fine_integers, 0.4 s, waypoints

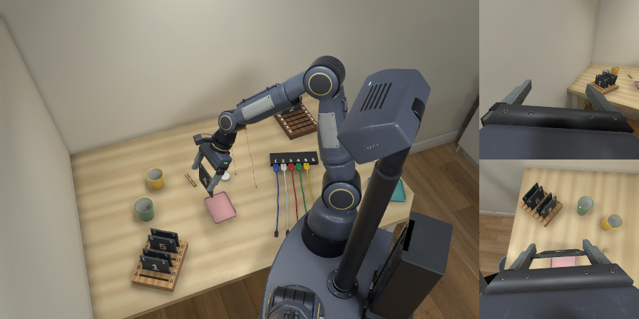R 483 -123 233, 29 44 -85, 83 -55 0, 94. L 211 502 279, 98 -19 -7, -20 -97 -16, 110. Base. Camera 4 587 1320, 28 -58 -76, -91 -42 -1
48321,-12335,23278,-24634,-13196,-6996,9409,21084,50180,27942,22443,-3986,21237,11000,0,0,0

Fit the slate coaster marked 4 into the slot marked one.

45677,-25174,23214,-27975,-7693,-7628,7889,21053,50155,27962,22445,-3990,21250,11000,1,-1,-2
